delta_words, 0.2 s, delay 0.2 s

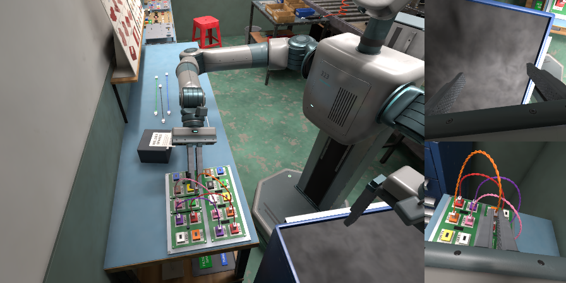R -51 566 403, 5 59 -81, -97 -16 -18, 8. L 308 446 170, 0 100 0, -47 0 88, 128. Base. Camera 1509, -1 70 72, 100 1 0

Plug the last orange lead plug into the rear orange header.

R left 1 down 59 near 80 tipnear 3 cw 1 close 8 L right 0 B500500500
